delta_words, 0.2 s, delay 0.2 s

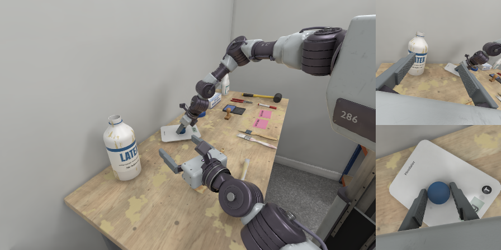R -54 521 873, -46 84 29, 53 0 85, 52. L -32 307 423, -59 0 81, 81 0 59, 104. Camera 548, -1 49 87, 100 2 0

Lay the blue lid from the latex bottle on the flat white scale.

R up 5 open 10 L right 0
